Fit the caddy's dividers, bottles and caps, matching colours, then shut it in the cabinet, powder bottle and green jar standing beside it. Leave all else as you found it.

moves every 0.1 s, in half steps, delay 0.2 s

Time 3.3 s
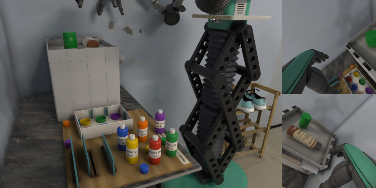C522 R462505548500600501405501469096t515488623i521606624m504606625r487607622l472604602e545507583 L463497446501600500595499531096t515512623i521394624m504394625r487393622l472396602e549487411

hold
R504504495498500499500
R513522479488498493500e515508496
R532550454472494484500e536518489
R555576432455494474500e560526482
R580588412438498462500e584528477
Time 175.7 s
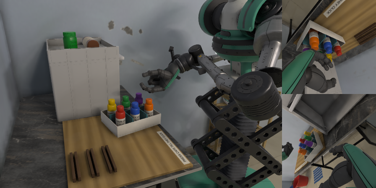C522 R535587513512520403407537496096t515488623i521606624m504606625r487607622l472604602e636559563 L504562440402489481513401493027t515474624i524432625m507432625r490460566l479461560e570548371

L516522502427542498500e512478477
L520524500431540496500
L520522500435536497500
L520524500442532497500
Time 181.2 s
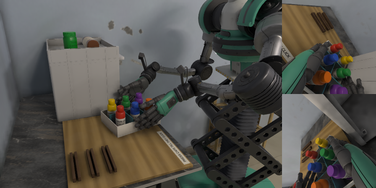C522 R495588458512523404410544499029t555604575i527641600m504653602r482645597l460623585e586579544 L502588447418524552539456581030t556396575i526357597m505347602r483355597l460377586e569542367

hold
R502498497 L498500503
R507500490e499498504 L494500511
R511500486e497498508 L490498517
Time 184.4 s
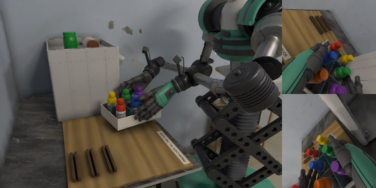C522 R498581456508528404410542504029t555604575i526641600m505654601r483646596l461624584e587579545 L501582451417529548535458584029t556396575i527356596m505348603r483357600l460379588e564543370

R592494510489494494500m501488512r501489511l501491509 L564490555508512509500m502507508r501505506l502502501
R592496513489496494500i501503495 L566492556m502507507r501505506l502501500
R586496521489496494500i501503496 L561492562510512507500l502501500
R576496531489496494500l501491508 L549492571510512507500m502508508r501506506l502501499
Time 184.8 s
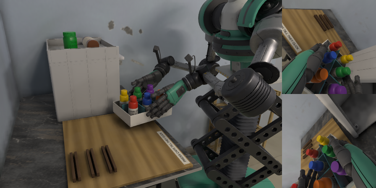C522 R511581462506528404410542507028t555604575i526641600m504653602r482645597l460623585e601578552 L514582457419529550537459583029t556396575i527357597m505347602r483356598l460378586e565548374

R551496545489496494500i500500499 L525492583510514507500l501501499
R524496555489496494500m502489510 L503492594510514507500m501510510r501506507l501501499
R499496559490496497500i500500499r502491508 L480494597510514507500r501508509l501505504
R483496557490496497500i500504495m503490509r502492508 L466494594508514506500i500501501m502513513l501504505
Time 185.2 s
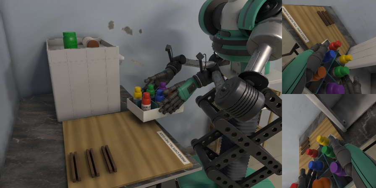C522 R524582473503528404410543510028t555604575i526641601m504652603r482643599l460621587e616571561 L525582468420528553540458582031t556396575i527357596m505344599r482352594l460374581e564556383

R477494555490496497500i501505494 L460492592m502513513r501510511l501505506
R477496555490496497500i501505493r502493508l502494506 L460492592509514504500i500501502m502513513r501511512l501505506
R476496557490496497500i501504493m504490510r503492508l502494506 L461492593509514504500i500500501m502512513r501512513l501505507
R474494555490496497500i500500499r503493507l502494506 L461492593508514506500r501513513
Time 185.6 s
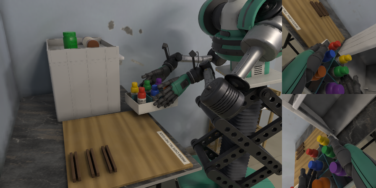C522 R519582489500527404411543512028t555604575i526640601m504652603r482644599l460621587e616564573 L520582485422528556542459581031t556396575i527357597m504344598r482352593l460374580e558561398

R475494554491496498500l502495505 L461492593508514506500m502512513r501514514l501506508
R477496555491498498500m503490510 L460492592509514504500m502514514r501514514
R477496555i500503497r502492508 L461492593m502515515r501514514l500506507
R475496554491496496500i500504495 L462492592509514504500r501514514l501506507e475478564
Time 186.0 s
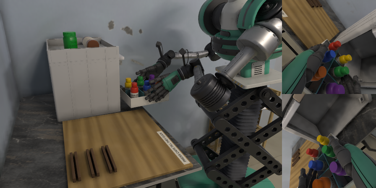C522 R512582505497527404411543515028t555604575i526640601m504653602r482645598l460622586e614558581 L513582500424527558545459579030t556396575i527357598m504345599r482353595l460375581e554561411

R475496551491496498500 L464490590i500499499l501506507e469468562
R480498545491496498500i500503496 L466490587508514503500m503514514r502514513e484480558
R486498532m503489511 L473490574508514503500l501504505e498494546
R491496518490494497500 L479490562l501505506
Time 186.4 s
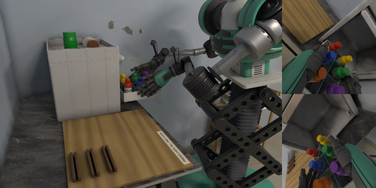C522 R504582520493527404411543518029t555604575i526641600m505654601r483645597l460623585e612555585 L505582516425527561548458577030t556396575i527357597m504347602r482355597l460376584e550558425

R498494499i501502497r502491509 L488490543l501505506
Rl501494507 Lm503513512
Rm503488512r502490509 Ll501505506
Lr502512512
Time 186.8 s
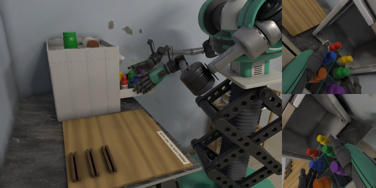C522 R500582530491527404412543520029t555604575i526641600m505654601r483645597l460623585e610555585 L501583525426528562549458577030t556396575i527356597m504347603r482356598l460377585e550557433

Ri500503496l501494507 Ll502505506
R509498477i500503495m502488512r501490510l501494506 Lm502512511
R500500473492488497500i500503495l501495506 L488492516r502512511l502506506
R485502467i501503495r501489510l501494506 L474496511509508504500l502507507
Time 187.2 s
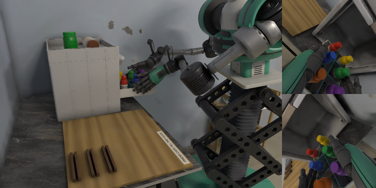C522 R500582530491527404412543520029t555604575i526641600m505654601r483645596l460623585e610555585 L501583525427528562549458577030t556396575i527356597m504347603r482356598l460377585e550557433

R471504461491486498500i501503494m502487513r502489511l501495506 L459496505509506504500l502506506
R464504458i501503494r502490510l501494507 L450496503m502511510l502505505
R458502456i501503494l501494506 L446494500510508507500
R453500453491490496500i500501497m502486513r502489511l501493507 L442492497m502510510r501511510
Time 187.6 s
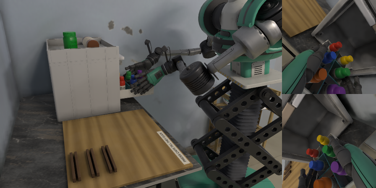C522 R496583528492527404412543519029t555604575i526642599m504654601r482645596l460624585e605557585 L497584523426528561548458577029t556396575i527356597m505348603r482356599l460378586e549557432

R450498450i500500499l502493507 L438490497
R448496449l502495505 L437488498r501511510
R449496448i500500499r501491509l502495504 L437490498e472466487
R451496449i500500499r501492509l501496503 L438488499e463452490
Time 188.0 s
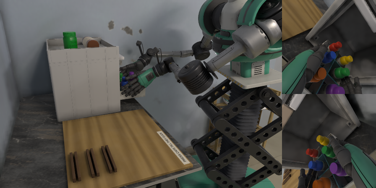C522 R484584524494527404412543518028t555604575i527641600m504652603r483644599l460621588e592560583 L485585518425528560547459578030t556396575i527356597m505347602r482355597l460376584e547554429

R451498449r501491509l501496502 L438488499r501512512e469454492
R452498447i501504495m502489510r501492508l501498501 L438490499l501507508e474458495
R460498450i501505493l501498501 L447490501e480464497
R470500456i501505493r501492509l501497501 L459492505
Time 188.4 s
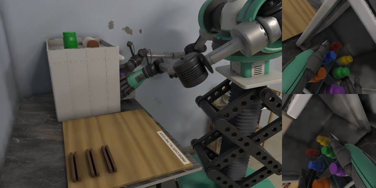C522 R471584519494527404412543518027t555604575i526639602m505652603r482644599l460621587e580562578 L472585513425528560547459578030t556396575i527356597m505346602r482355597l460376584e541547426

R486504462i501504493m502488512r501491509l501496503 L474496511l502507507
R500510470491490498500i501504494r501490510l501496503 L485502517r502511511
R507510473i500501499r501488512 L495500521
Rm502487514r501489510 L499494522
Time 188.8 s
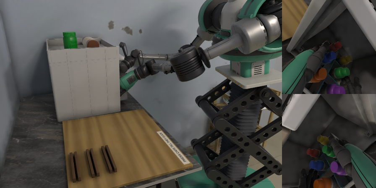C522 R462585515493527404412543518029t555604575i527642599m505654601r483646596l461623583e571563573 L463586509425527561547458577030t556396575i527356597m504347602r482356598l460377585e538542425

Ri500501498m502486514r501490510l500496504
Rr501489511l500496505 Lm502510509
Ri500501499m502487513 L499492522m501510509r501510510
R510498480m502486514 L500492520509510504500m501509509r501510509
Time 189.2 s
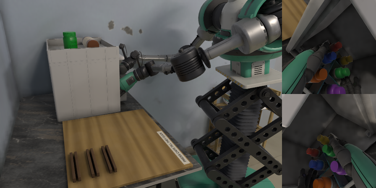C522 R462587515493527404411542518030t555604575i527643598m505655601r482646596l461623583e571564572 L463587509425528560547459578029t556396575i527356597m505347603r483356598l461378585e538542426

R508498486i500502497r501489511l501496505 L502492514
R503498492492492497500i500503496l500496506 L503492510m501509508
R502498497i500502497m501487512l500496505 L505492506509510504500m501508507r501508508
R503498500492494497500i500502498m501488511 L505492504508510503500m501506506r501508507
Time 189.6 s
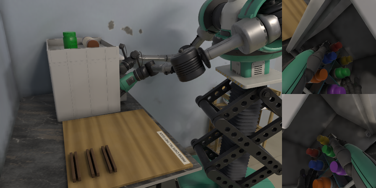C522 R462587515493527404411542518030t555604575i527643598m505653602r483645598l461622585e571564572 L463587509426528561548458577029t556396575i527356597m505348604r483357599l461378586e538543425

R500498503i500502498m501488510l500499502 L505492504r500507506
R498498506495496496500m501490509 L504494501505508504500m500504505r500506505
R498498509497498498500i500501498l500502497 L504494498505508504500r501503503
R497498510m500493506r500498502l500503496 L504494495m501504504l500501501
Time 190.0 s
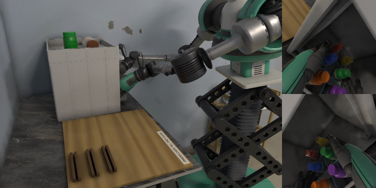C522 R461587517494525403411543517027t555604575i527644597m505648607r483640603l461619589e570564572 L464587508427526563550457575028t556396575i527356597m505351606r483360602l461381589e538543422

R498498513 L504496495r501501501
R496496512499500502500i500501498m499497502r499506494 Lm501503502l499496496
Rm499500500r499508492l499503496 Lm501502501r500499500l499495495
R512498507500500500500m499508493r499507493 L514498505m501501500r500498499l499495495
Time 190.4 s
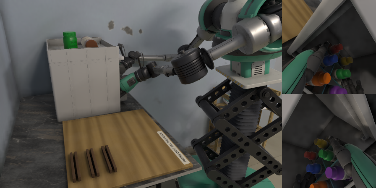C522 R460587520495524403412544516024t555604575i526643598m506642613r483636606l461620589e569563572 L465586507429524566552456573027t556396575i527356597m504352608r483361603l461383591e538542419

R533498512m499509491 L532496511m501498498r500496496
R555496520m500509491 L550496520m501497497r500496495
R568494525m500506494 L562496523m500496496
R573494526 L567496527m499496496
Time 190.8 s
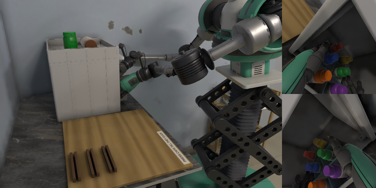C522 R463586522494524403412544516026t555604575i526641600m504647608r482645598l461621588e572563574 L468586508429524566553456573027t556396575i527356597m505352607r483359602l460377585e539543419

R573494526 L567496527
R571494528 L567496527
R571494528 L568496525
R572496521 L568496525
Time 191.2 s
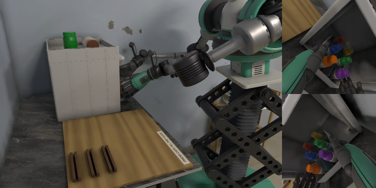C522 R477585528494525403412544517029t555604575i526641600m504653602r482645598l461621588e587562581 L482585513429524566553456573030t556396575i527356597m504347602r483356598l460377585e540545421

R566500511 L567494527
R551504488 L545500533e515518531
R533508462 L512508544e522524538
R518510451 L488512546e526526539
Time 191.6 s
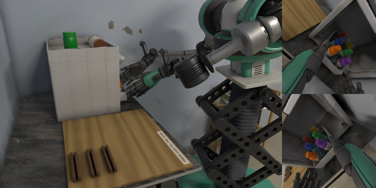C522 R492585532494525403412544516029t555604575i526641600m504653602r482645598l461621588e601558584 L496584519429524566553456573030t556396575i527356597m504347602r483356598l460377585e542548425

R513510452 L482512541e525524536
R511506466 L487508528500502500500e519518524
R506502485 L494502511
hold
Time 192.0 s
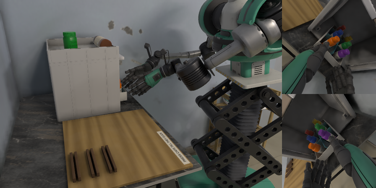C522 R498587523495524403412544516029t555604575i526641600m504653602r482645598l461621588e605559583 L496586528429524566553456573030t556396575i527356597m504347602r483356598l460377585e547553434

hold
R497500500 L498500499
R487498498500498500500 L487498498500498500500
R474498495 L474498495500496500500
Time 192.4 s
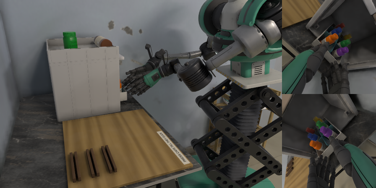C522 R499587521495524403412544516029t555604575i526641600m504653602r482645598l461621588e606559583 L495587530429524567554456572030t556396575i527356597m504347602r483356598l460377585e548554435

R462498497500494500500 L464498495500494500500
R457498498500490500500 L460500498500492500500
R456500495500488500500 L458500496500490500500
R457500491500490500500 L459500492500490500500
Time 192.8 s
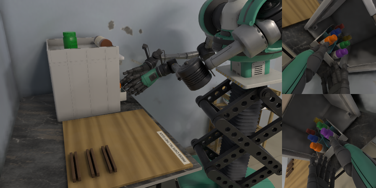C522 R494587521497524403411544514028t555604575i526641600m503653603r482645598l461621588e600561582 L491586529428524565552456574030t556396575i527356597m504347602r483356598l460377585e547553436

R460500483500492500500m502500499 L461500486500492500500
R463500476 L463498480m501499499
R470500470500500500500m503500500 L469498472500500500500
R472500467499502502500m503499501 L472500467500502500500
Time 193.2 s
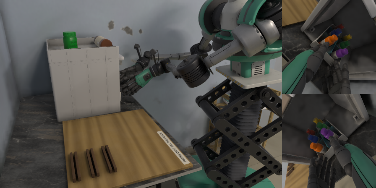C522 R485587519504524403411544508029t555604575i526641600m503654602r482645598l461621588e589562580 L482586527423524560547456577030t556396575i527356597m504347602r483356598l460377585e547552439

R473500465499502502500 L473500465500504500500
R473498465500504500500 L471500466500504500500
R472498467m503500501 L471500466500504500500
R474500468502502501500 L473500465499504502500e486486465
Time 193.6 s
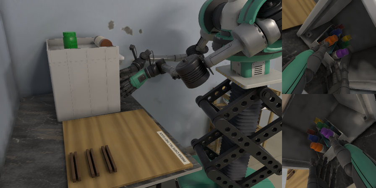C522 R479587513502524403411544509029t555604575i526641600m504653601r482645598l461621588e583564577 L475586521424524560547456577030t556396575i527356597m504347602r483356598l460377585e545551433

R475500467500504503500m502499501 L473500465499506502500e481476466
R477500471499504502500m502499501 L475500469e483480470
R484500481 L484500481m502500499e491490481
L495500494e498498493
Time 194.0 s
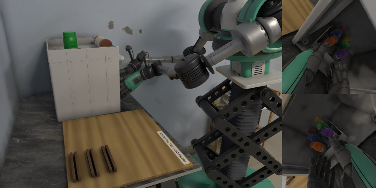C522 R473587506499524403411544512029t555604575i526641600m505653602r482645598l461621588e578566573 L470587514426524563550456575030t556396575i527356597m504347602r483356598l460377585e542548426

L500498500500502500500
Lm501500500
L500500500m500501501
R504498501m501500500 L502498501
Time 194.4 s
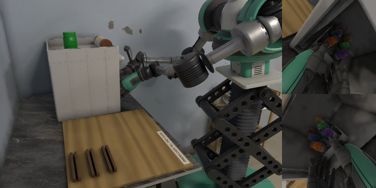C522 R471587504498524403411544513028t555604575i526641600m505653602r482645598l461621588e576567571 L468587511426524564550456575030t556396575i527356597m505347601r483356598l460377585e541547424

R522494507500500500500 L521494508m500501501
R545488513 L547488514500502500500m499499500
R569482521500502500500m499500500e562480543 L573484522500504500500
R584478525499504502500 L591480522
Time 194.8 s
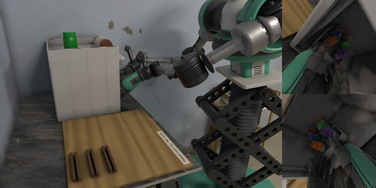C522 R473587504498524403411544513029t555604575i526641600m506653602r482645598l461621588e578566572 L469586512427524564550456574029t556396575i527356597m505348602r483356598l460377585e541547424

R576480521 L600478506
R557484514 L599482481500498500500
R528490506 L585488448500494500500
R509498502 L572492426502490501500
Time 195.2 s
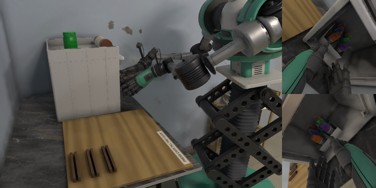C522 R488583509495524403411544515029t555604575i526641600m505653602r482645598l461621588e592562581 L487582516428524565552456574030t556396575i527356597m504347602r483356598l460377585e542549422

R500500500500500500500 L567494415502488501500
L566494414500488500500
L566494414500488500500
L566494414502488501500
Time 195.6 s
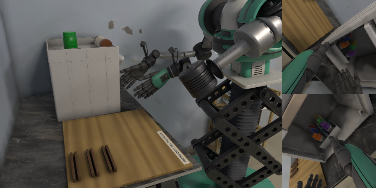C522 R492582510496524403411544515029t555604575i526641600m505653602r482645598l461621588e596560583 L504580502424524560547456577030t556396575i527356597m504347602r483356598l460377585e545552412

L566494414502488501500
L561494418500488500500
L549496434500490500500
L536496452
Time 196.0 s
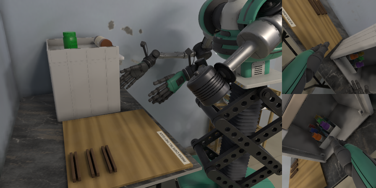C522 R492582510496524403411544515029t555604575i526641600m505653602r482645598l461621588e596560583 L518579484419524554541456580030t556396575i527356597m504347602r483356598l460377585e550553399

L519498474500496503500
hold
L500500500500498500500
hold
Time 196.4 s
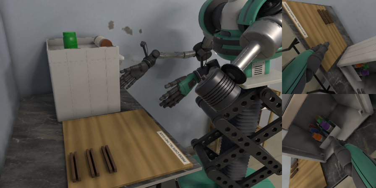C522 R492582510496524403411544515029t555604575i526641600m505653602r482645598l461621588e596560583 L526578473417524550537456582030t556396575i527356597m504347602r483356598l460377585e553553392

hold
Ri501500500
Rt511492504i499495505m499498502
Rt523467520i497485513m499488510r501495506l500502497
Rt514438538i496479516m499471519r503485514l503497504
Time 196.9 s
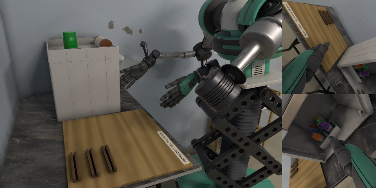C522 R492582510496524403411544515028t555604575i526641600m505653602r482645598l461621588e596560583 L526578473416524550536456582030t556396575i527356597m504347602r483356598l460377585e553553393

Rt479416543i496474515m500468517r504476517l507493508
Rt441416529i498482509m500469511r504471516l510486512
Rt447447511m500481505r502482509
Rt469472498m500490502r501487505
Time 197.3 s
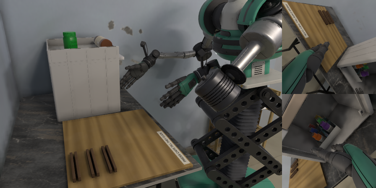C522 R492582510496524403411544515061t570544613i522614620m504626621r485629612l464617592e596560583 L526578473416524550536456582030t556396575i527356597m504347602r483356598l460377585e553553393

Rt489490497l502496503
R501496498t495502500i500497501m500496500r500494501l501496502
R508482486507496500500t498509501i500492501m500491500r500491500l501493504
R516466472514492501500i500489500m500488500r500488500l501492504
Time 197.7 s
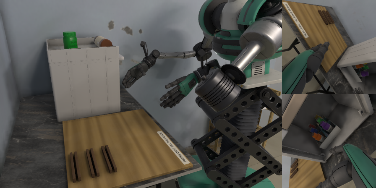C522 R492582510496524403411544515096t517489623i521604625m504607625r487608621l471605601e596560583 L526578473416524550536456582030t556396575i527356597m504347602r483356598l460377585e553553393

R526446455523488502500t500505500m500489500r500489500
R531430441528484503500t499504500m500495500r500495500l500495502
R532420437529482504500t500504500m500497500r500498500
R531418438531482505500t500504500i500499500
